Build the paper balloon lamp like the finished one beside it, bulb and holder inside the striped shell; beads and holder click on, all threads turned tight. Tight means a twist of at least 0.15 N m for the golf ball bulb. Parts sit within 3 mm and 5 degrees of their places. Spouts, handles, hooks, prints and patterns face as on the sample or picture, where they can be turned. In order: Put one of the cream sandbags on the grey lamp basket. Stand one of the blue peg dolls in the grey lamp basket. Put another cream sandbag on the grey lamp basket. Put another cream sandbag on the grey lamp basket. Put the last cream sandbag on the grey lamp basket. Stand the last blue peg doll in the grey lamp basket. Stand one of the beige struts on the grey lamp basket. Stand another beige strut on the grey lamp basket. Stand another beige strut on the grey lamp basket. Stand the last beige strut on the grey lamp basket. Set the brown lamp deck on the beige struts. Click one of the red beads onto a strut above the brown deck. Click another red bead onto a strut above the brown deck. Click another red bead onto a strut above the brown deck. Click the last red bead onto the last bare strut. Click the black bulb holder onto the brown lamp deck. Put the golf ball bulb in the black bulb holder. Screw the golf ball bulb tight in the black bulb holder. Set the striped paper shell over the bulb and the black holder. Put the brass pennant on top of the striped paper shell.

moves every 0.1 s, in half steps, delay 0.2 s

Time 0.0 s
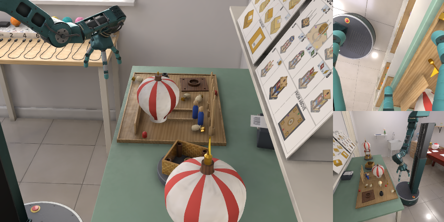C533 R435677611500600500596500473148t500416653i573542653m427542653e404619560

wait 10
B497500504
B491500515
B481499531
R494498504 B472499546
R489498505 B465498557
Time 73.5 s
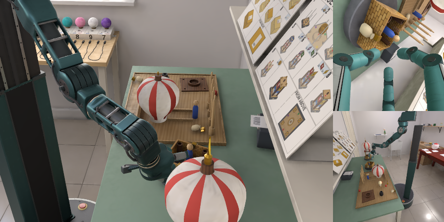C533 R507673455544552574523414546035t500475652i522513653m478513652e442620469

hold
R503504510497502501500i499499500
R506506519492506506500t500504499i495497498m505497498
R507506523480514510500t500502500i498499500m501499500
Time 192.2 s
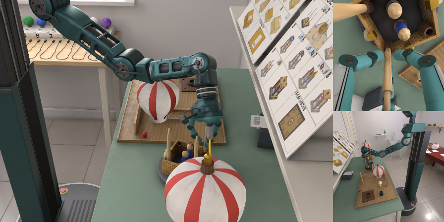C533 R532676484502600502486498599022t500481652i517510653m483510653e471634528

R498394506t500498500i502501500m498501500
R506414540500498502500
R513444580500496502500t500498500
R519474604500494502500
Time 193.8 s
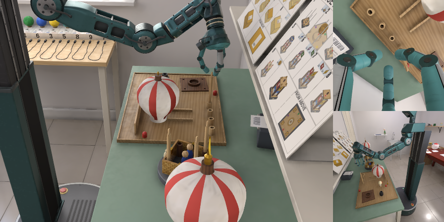C533 R545651558500600500468500595026t500479652i518511653m481511653e482625569

R511528570500498500500
R508534540500498500500
R504530516
R500518504
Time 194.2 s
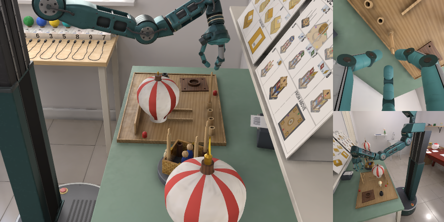C533 R548656574500600500465500594026t500479652i518511653m481511653e482622577

R500506500
hold
hold
R494512502m501500500
R490526502
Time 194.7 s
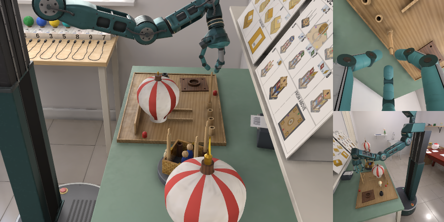C533 R548658574500600500465500594026t500479652i518511653m481511653e481623577

R492548502
R498566502
R500576500
R500578500
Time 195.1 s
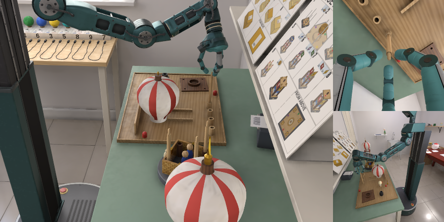C533 R546666575500600500465500594025t500479652i518511653m482510653e479628577

R500568500
R500554500
R500538500
R500526500
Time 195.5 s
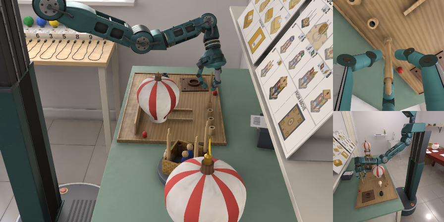C533 R547682575499600500465500594025t500479652i518511653m482510653e477632577

R500514500
hold
hold
Rt500503500i497498500m503499500
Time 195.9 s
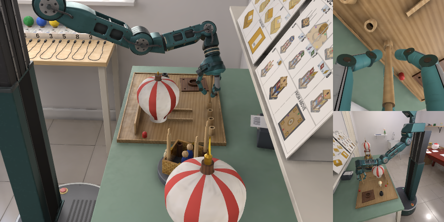C533 R547687575499600500465500594025t500479652i518511653m482510653e476633577

Rt500505500i495497500m504497500
Rt500505500
Rt500505500i495497500m505497500
Rt500505500i495497500m505497500
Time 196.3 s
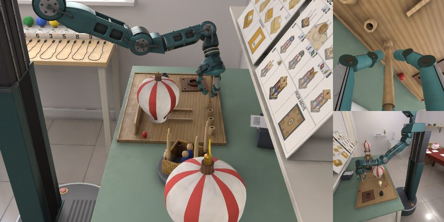C533 R547687575500600500465500594019t500482652i516509653m485509653e476633577

Rt500505500i495497500m505497500
Rt500505500i495497500m505497500
Rt500504498i494497497m505497497
Rt500511493i484491489m515491489
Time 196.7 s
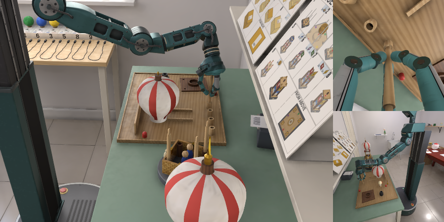C533 R547686575500600500465500594009t500487653i511506654m489506654e476633577

Rt500519488i475486481m524486481
Rt500520487i474485479m526485480
Ri475485480
hold
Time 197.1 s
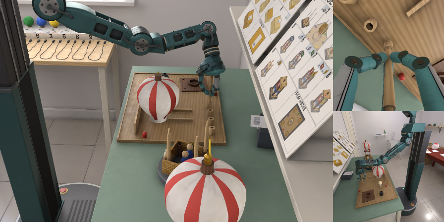C533 R547687575500600500465500594005t500489652i509505652m490506652e476633577

Rt500519489
hold
R500498500
R500490500e498494500
R500474500e498480500
R500460500e498468500
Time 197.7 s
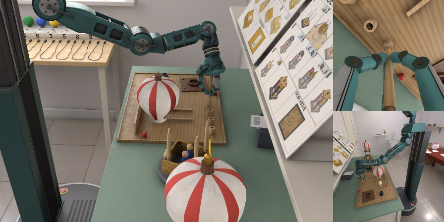C533 R547686575500600500465500594005t500489651i509505652m490506652e476633577

R500454500e498464500
R500460498e498466500
R500468498e498468498
R500470500e498468500
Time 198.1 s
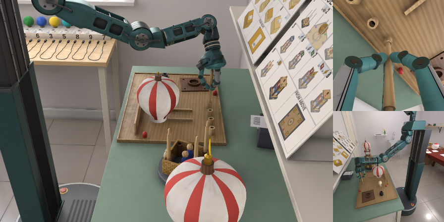C533 R547678575500600500465500594005t500489651i509505652m490506652e477625577

R500470500e498468500
R500470500e498468500
R500478500e498470500
Re498480498
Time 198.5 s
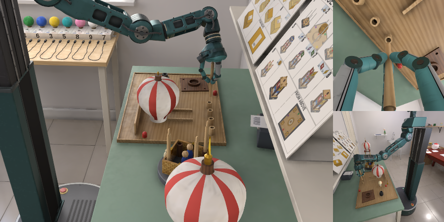C533 R547671575500600500465500594005t500489651i509505652m490506652e477618577

hold
hold
hold
hold
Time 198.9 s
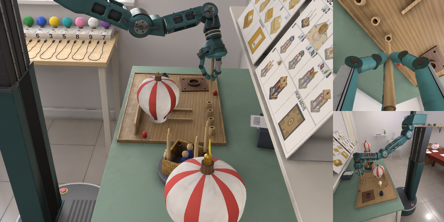C533 R547669575500600500465500594005t500489651i509505652m490506652e476616577

R492496484
R484494466
R475494442500504500500
R469492424500508500500
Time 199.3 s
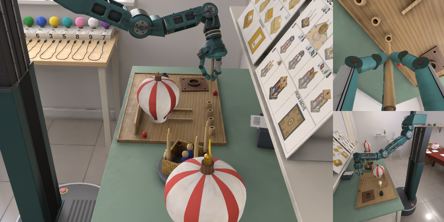C533 R546669573500600500465500594005t500489651i509505652m490506652e475619575

R463490410502512500500
R461490404502514500500
R461490404500516500500
R461488404500518500500
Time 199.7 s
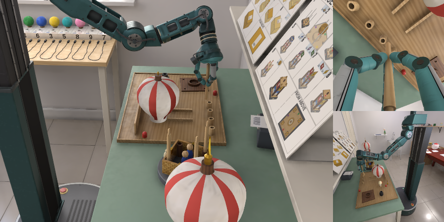C533 R540667558500600501470499596005t500489651i509505652m490506652e471626568

R461488406500518500500
R459490404500518502500
R459490404500518502500
R461490404500518500500
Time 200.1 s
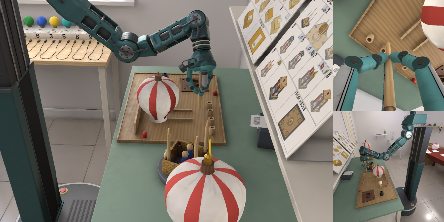C533 R530664535501600501485499599005t500489651i509505652m490506652e466633554

R461490404500516500500
R461490404500516500500
R461494406500514500500
R463500412500512500500
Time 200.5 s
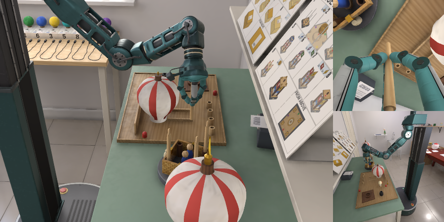C533 R521662513501600502497498600005t500489651i509505652m490506652e463634543

R471514426500508500500
R479528446500506502500
R488532472
R496530492
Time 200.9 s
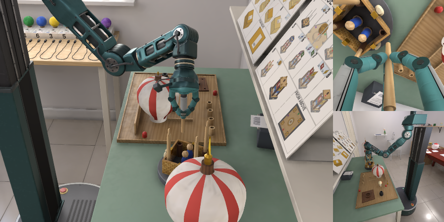C533 R515663497501600503505497600005t500489651i509505652m490506652e460634536

R500518500
R500506502498500498500
hold
hold
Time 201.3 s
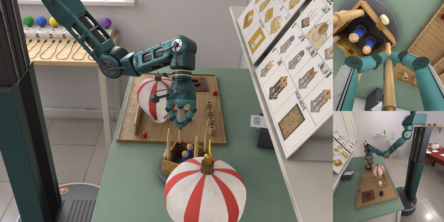C533 R513669493500600503506497600005t500489651i509505652m490506652e458636535

hold
R500502500
R500506500500500502500
R498510500
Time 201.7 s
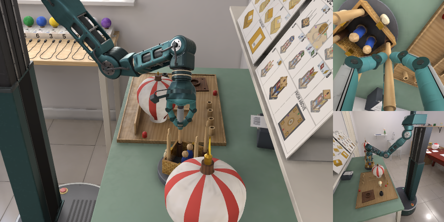C533 R513669493501600502506498600005t500489651i509505652m490506652e458636535

R500510500
R500510500
R500508500
R498508500
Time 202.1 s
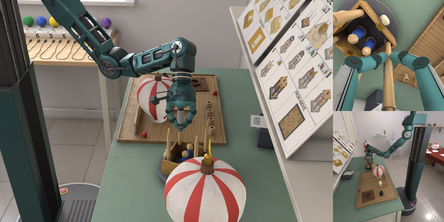C533 R513671493500600502506498600005t500489651i509505652m490506652e458636535

hold
R502500500
hold
hold
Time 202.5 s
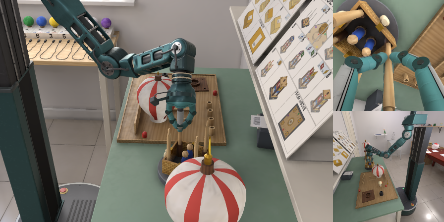C533 R513671493500600502506498600005t500489651i509505652m490506652e457636535

Ri475486481m524485482
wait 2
R498514500
R498528500
R498540502
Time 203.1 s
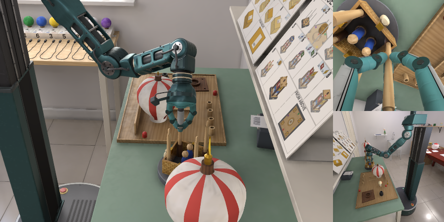C533 R513671493500600502506498600005t500489651i509505652m490506652e457636535

R500550502
R500556500
R500554500
R500546500
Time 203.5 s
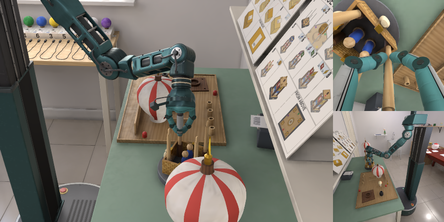C533 R513678493501600501507498600005t500489651i509505652m490506652e456638536

R500536500
R498526500
hold
R500526500
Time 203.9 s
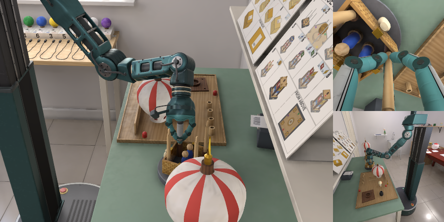C533 R513683493501600501506499600005t500489651i509505652m491505651e455639537

hold
R500524500
R500512500
R500502500t500515492i480489487m519489487
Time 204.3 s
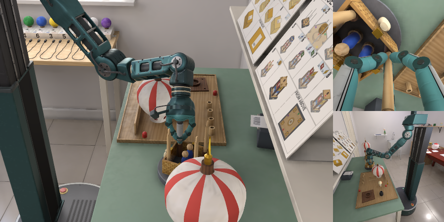C533 R513683493501600501506499600005t500489651i509505651m491505651e455639537

R500500500t500505497i493496496m507496496
Rt500499500i501500500m499500500
Rt500499500
Rt500499500i501501500m499501500
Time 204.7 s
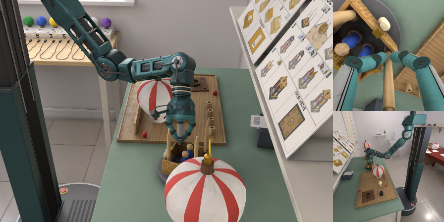C533 R513683493500600502507498600007t500488652i510506652m490506652e455639537

Rt500498499i501501499m499501499
Rt500495500i505503500m496502500
Rt500494500i506503500m495503500
Rt500496501i504502501
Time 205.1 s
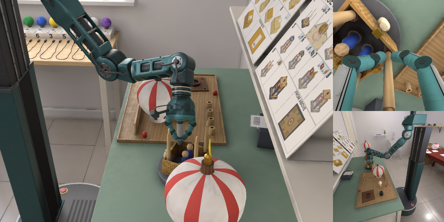C533 R513683493500600502506498600012t500485651i512507652m487507652e455639537

hold
hold
hold
R500480500
R500458500
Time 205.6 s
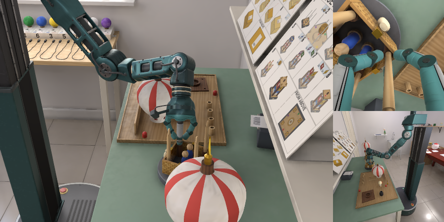C533 R513683493500600502506498600021t500481652i516509653m483510652e455639537

R500430498
R500410498
R500396498
R500396504498504500500t500497500i503502500m498501500
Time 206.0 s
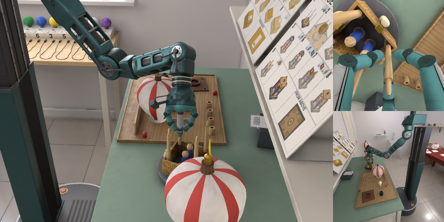C533 R513669493501600502506498600021t500481652i516509653m483510652e458636535

R512422526490520492500t500491500i508504500m493504500
R525456550482536484500t500486500i512507500m488507500
R547490560480548474500t500483500i515509500m485509500
R567512563482554466500t500483500i516509500m484509500
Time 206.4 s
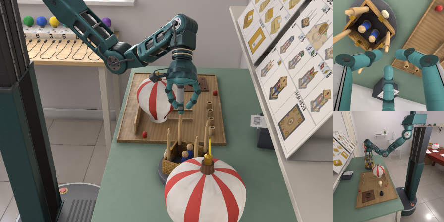C533 R515652498507600494521504598035t500473652i522513653m478513652e463632538

R581522559492548460500t500488500
R587522559502540458500
R587520561512536458500
R583520567522536458500
